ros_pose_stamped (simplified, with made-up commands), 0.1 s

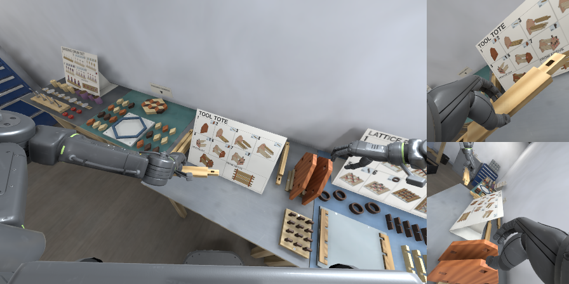R 415 -429 288, 11 13 -99, 64 75 17, 32, tips 12 17 105, 20 62 105, 5 62 105, -8 34 55, -18 33 50. L 422 131 207, 1 0 -100, -100 6 -1, 32, tips 13 -16 104, 19 -61 105, 5 -60 105, -8 -34 49, -17 -32 45. Base. Camera 129 0 740, 63 1 -78, 2 -100 0
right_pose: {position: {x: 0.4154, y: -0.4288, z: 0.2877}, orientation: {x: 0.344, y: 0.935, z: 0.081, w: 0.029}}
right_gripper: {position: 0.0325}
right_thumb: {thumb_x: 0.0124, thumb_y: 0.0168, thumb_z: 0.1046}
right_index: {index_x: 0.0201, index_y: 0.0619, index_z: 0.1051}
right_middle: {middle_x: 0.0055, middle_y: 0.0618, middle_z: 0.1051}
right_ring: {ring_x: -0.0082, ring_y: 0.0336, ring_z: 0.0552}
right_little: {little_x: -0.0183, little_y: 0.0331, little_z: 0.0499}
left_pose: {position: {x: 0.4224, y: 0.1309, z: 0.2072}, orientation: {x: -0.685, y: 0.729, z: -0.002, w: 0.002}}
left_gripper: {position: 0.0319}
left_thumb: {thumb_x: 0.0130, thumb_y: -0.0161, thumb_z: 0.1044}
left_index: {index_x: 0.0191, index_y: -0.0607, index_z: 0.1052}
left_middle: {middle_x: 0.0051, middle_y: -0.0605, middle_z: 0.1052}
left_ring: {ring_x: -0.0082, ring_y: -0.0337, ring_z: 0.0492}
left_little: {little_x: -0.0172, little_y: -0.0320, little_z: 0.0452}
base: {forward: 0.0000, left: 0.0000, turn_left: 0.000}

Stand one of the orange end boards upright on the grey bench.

right_pose: {position: {x: 0.4542, y: -0.4044, z: 0.2835}, orientation: {x: 0.258, y: 0.966, z: 0.028, w: 0.010}}
right_gripper: {position: 0.0327}
right_thumb: {thumb_x: 0.0126, thumb_y: 0.0166, thumb_z: 0.1046}
right_middle: {middle_x: 0.0055, middle_y: 0.0625, middle_z: 0.1051}
right_little: {little_x: -0.0181, little_y: 0.0332, little_z: 0.0499}
left_pose: {position: {x: 0.4225, y: 0.1305, z: 0.2074}, orientation: {x: -0.685, y: 0.729, z: -0.002, w: 0.002}}
left_gripper: {position: 0.0174}
left_thumb: {thumb_x: 0.0160, thumb_y: -0.0489, thumb_z: 0.0924}
left_index: {index_x: 0.0177, index_y: -0.0440, index_z: 0.1004}
left_middle: {middle_x: 0.0046, middle_y: -0.0440, middle_z: 0.0992}
left_ring: {ring_x: -0.0084, ring_y: -0.0339, ring_z: 0.0488}
left_little: {little_x: -0.0167, little_y: -0.0319, little_z: 0.0455}
base: {forward: -0.0001, left: -0.0002, turn_left: 0.000}
